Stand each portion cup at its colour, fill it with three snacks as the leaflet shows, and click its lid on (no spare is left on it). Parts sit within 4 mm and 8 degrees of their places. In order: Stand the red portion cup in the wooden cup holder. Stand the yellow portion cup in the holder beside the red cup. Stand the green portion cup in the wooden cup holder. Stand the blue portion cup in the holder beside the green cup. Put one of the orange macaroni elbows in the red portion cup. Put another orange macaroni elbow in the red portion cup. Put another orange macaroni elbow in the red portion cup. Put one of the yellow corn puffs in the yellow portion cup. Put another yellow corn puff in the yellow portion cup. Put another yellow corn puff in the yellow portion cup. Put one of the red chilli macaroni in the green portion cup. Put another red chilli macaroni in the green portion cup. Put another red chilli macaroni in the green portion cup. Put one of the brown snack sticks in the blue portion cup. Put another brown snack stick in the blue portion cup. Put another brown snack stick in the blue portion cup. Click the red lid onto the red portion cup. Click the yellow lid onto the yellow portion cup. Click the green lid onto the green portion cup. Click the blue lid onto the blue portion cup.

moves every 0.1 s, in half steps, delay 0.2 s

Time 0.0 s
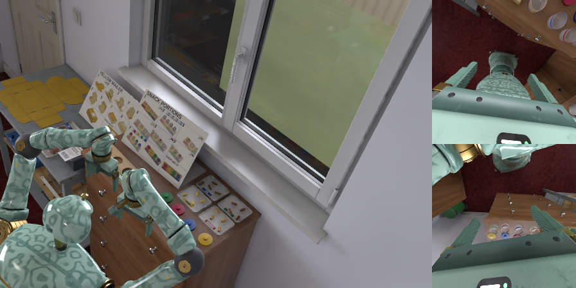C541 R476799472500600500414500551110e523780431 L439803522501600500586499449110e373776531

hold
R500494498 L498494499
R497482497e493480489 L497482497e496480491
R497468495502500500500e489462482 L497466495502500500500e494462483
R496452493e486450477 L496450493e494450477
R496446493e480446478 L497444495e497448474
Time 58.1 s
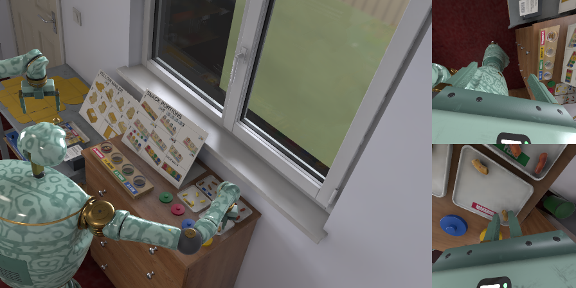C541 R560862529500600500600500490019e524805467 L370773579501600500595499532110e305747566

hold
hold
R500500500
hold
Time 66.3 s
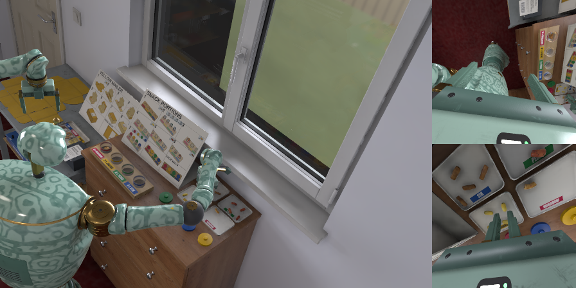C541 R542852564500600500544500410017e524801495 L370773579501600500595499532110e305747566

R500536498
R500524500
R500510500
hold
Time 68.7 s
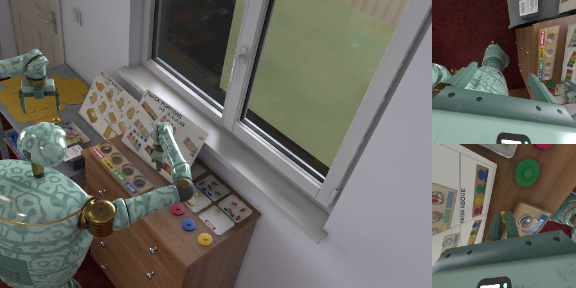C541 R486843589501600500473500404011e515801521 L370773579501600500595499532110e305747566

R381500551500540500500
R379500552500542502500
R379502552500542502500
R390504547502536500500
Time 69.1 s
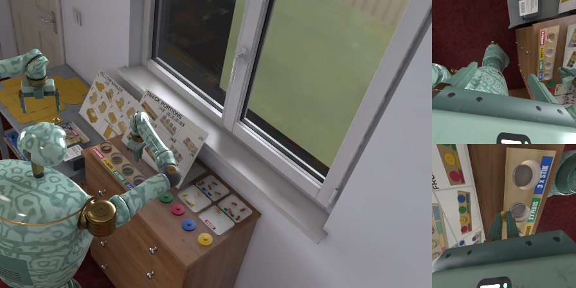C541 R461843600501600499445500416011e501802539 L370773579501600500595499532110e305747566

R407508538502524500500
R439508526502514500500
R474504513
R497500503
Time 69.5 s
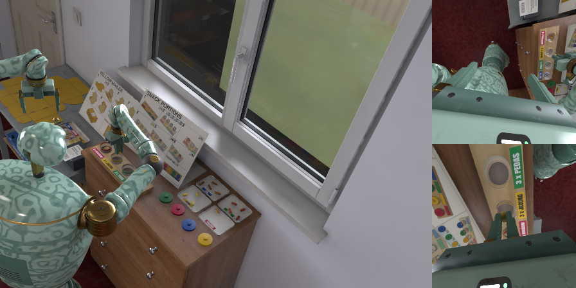C541 R439844609500600499428500431011e482804552 L369773579501600500595499532110e305747566

hold
hold
R505528497
R507556496
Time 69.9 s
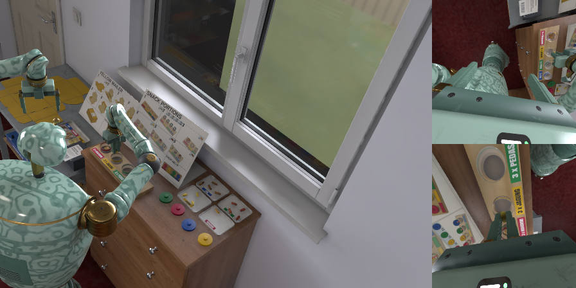C541 R437844610500600500427500432011e479804553 L370773579501600500595499532110e305747566

R507566496500500502500
R503556497
R500534498
hold
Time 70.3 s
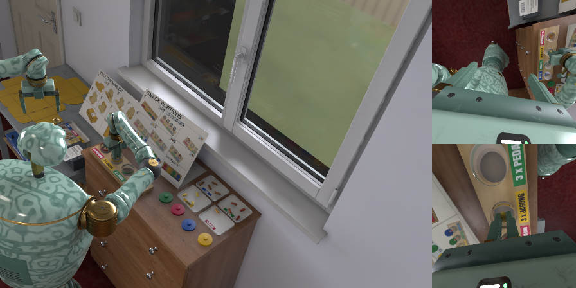C541 R438855609500600500427500432011e481810552 L370773579501600500595499532110e305747566

hold
hold
R501498498500500500504
hold
R500496500
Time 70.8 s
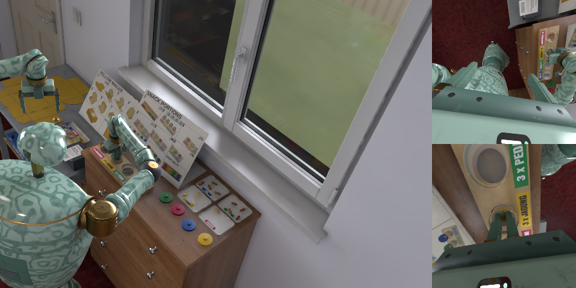C541 R438858609500600500427500432011e481813552 L370773579501600500595499532110e305747566

R498482500
R500462498
R509442496500502500500
R524434490500506500500
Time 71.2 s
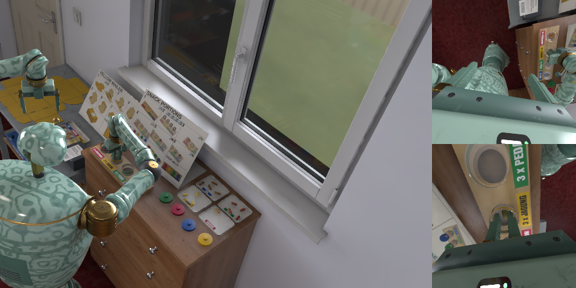C541 R438857609500600500427500432015e481812552 L370773579501600500595499532110e305747566

R559446472500512500500
R596466457500516500500
R617484447498518500500
R620494444498518500500
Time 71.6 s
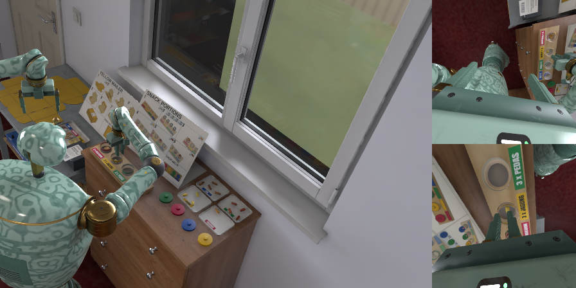C541 R444845607500600500424500435015e486805550 L369773579501600500595499532110e305747566

R620498444498518499500
R620500444500518498500
R622500444500518498500
R620500446498518500500
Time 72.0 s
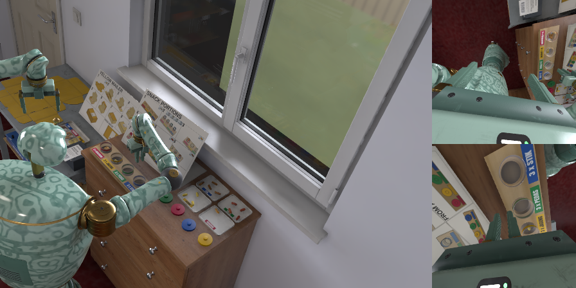C541 R469842596500600500416500446015e505804535 L370773579501600500595499532110e305747566

R623500448498520500500
R623500450498520499500
R624500454500518498500
R625500457500518498500
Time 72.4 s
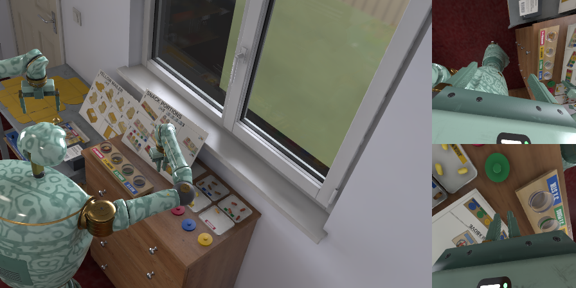C541 R495842585499600500409500458015e517804518 L370773579501600500595499532110e305747566

R625504464500518498500
R621512471500518498500
R594532480500514500500
R563546488500508500500
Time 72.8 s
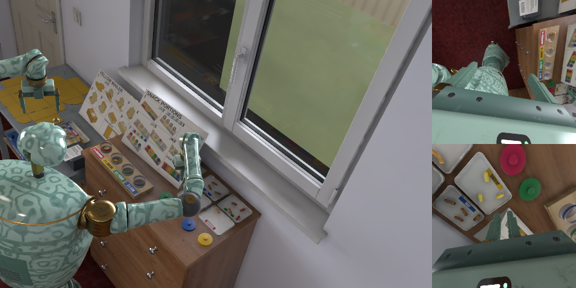C541 R521843576500600500405500470015e522803505 L370773579501600500595499532110e305747566

R530534494500504498500
hold
hold
hold
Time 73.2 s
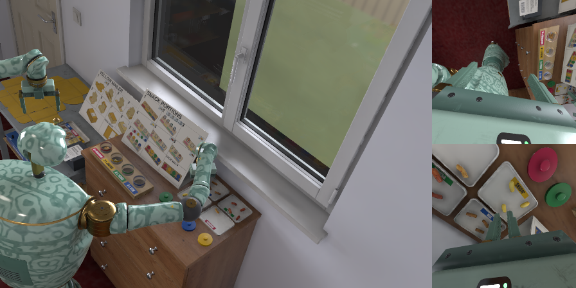C541 R536850573499600500403499477015e523806503 L370773579501600500595499532110e305747566

R500500500
hold
hold
R498500500
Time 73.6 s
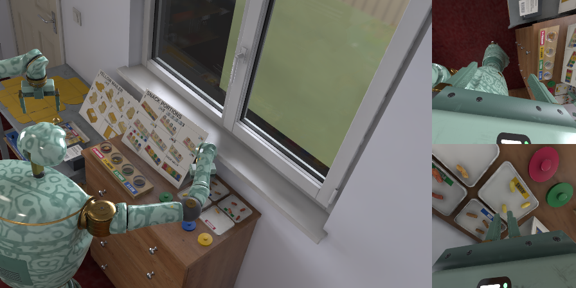C541 R536850573500600500403500477015e523806503 L370773579501600500595499532110e305747566

hold
R500500500
hold
hold
R500524498500504500503
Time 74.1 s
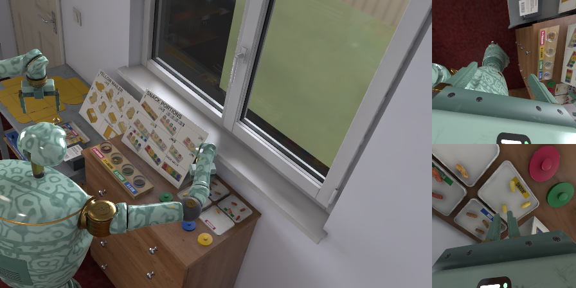C541 R536851573500600500403500477015e523806503 L370773579501600500595499532110e305747566

R498548499500506500500
R500556498500506500500
R500548498
R498536499
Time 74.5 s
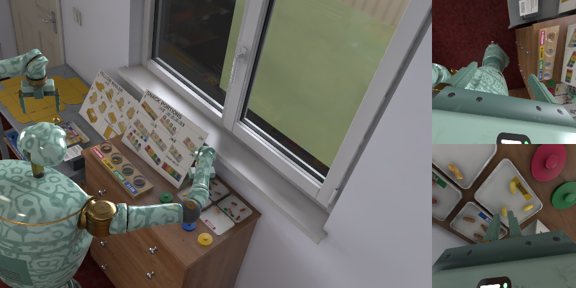C541 R536857573500600499402500480018e523809503 L370773579501600500595499532110e305747566

R498522499
R500510500
hold
hold
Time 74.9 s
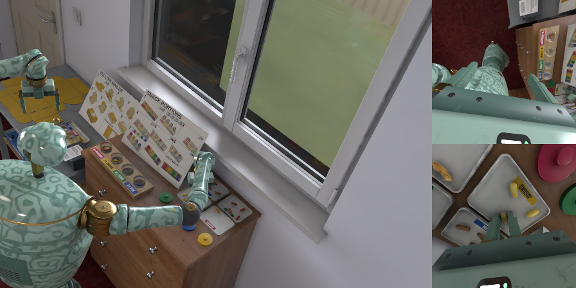C541 R536864573500600500402500481018e522812502 L370773579501600500595499532110e305747566

hold
R500498498
hold
R500498500
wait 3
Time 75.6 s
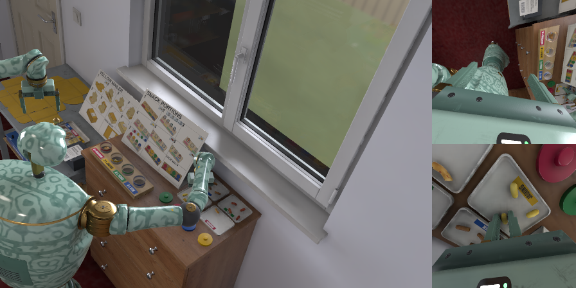C541 R536864573500600500402500481018e522812502 L370773579501600500595499532110e305747566

hold
hold
R500496498
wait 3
R498500499500500500491
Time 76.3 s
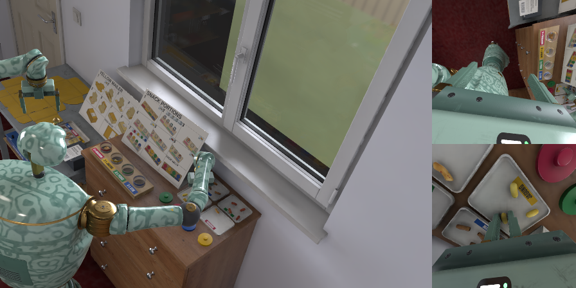C541 R536863573500600500402500481018e523812502 L370773579501600500595499532110e305747566

hold
hold
hold
R500478500
R500438500500498500500
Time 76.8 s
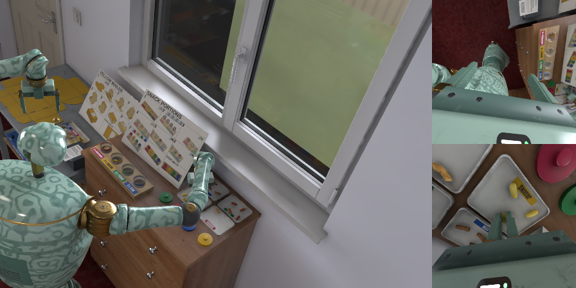C541 R536864573500600500402500481011e523812502 L370773579501600500595499532110e305747566

R482410503500492500500
R451404509500486500500
R418426517500482500500
R387460525500480500500
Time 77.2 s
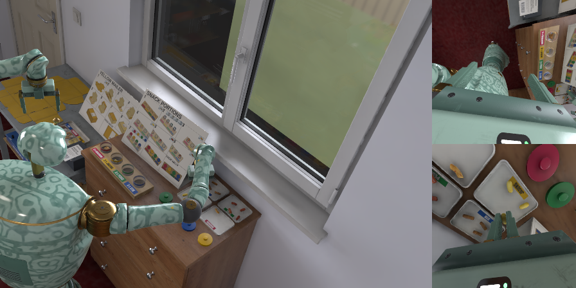C541 R533850573500600500403500477011e523808502 L370773579501600500595499532110e305747566

R372488533498480500500
R370498540498480500500
R369500544500480502500
R370500548500480502500
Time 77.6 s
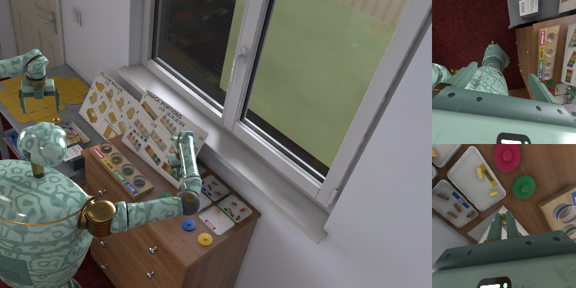C541 R510843579501600500407501464011e521804508 L370773579501600500595499532110e305747566

R373500551500480502500
R375500553500480502500
R374500555500480502500
R376500555500480500500
